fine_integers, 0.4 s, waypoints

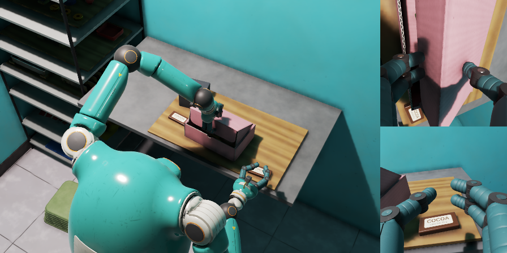R 427 -246 951, 100 -5 -1, -5 -100 -4, 18, tips 0 -18 146, 12 17 147, -12 17 147. L 530 5 969, 42 -2 -91, 91 -3 42, 47, tips 0 33 145, 12 -31 146, -12 -31 146. Base. Camera -579 -568 2354, 56 35 -75, 53 -85 0
42665,-24598,95133,22339,-1010,22047,1764,0,-1789,14597,1151,1700,14651,-1152,1671,14669,52978,497,96943,20093,19441,4158,4673,0,3254,14501,1152,-3126,14649,-1151,-3133,14644,0,0,0

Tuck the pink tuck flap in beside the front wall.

42712,-24582,95130,22434,-934,22051,1704,0,-1800,14595,1151,1614,14649,-1152,1728,14664,52995,494,96770,20167,19443,4146,4375,0,3164,14510,1152,-2926,14649,-1151,-2929,14630,81,-6,-1
